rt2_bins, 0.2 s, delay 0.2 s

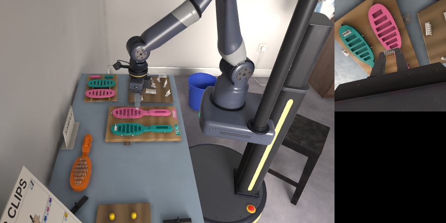R 428 196 82, 0 0 -100, 7 -100 0, 25. Base. Camera 237 1003 717, 7 -77 -63, -99 -15 8

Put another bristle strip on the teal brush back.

0 140 155 123 128 127 139 255 128 128 128
